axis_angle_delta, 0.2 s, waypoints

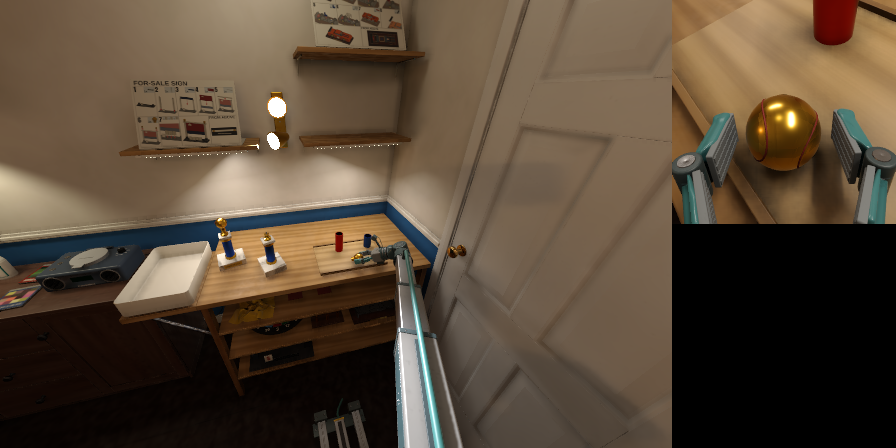R 914 -192 37, 51 74 -44, 79 -61 -11, 69. Camera 43 148 783, 84 -21 -50, -24 -97 0

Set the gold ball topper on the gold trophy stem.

position: 0.0 0.0 0.0; gripper: 2.9
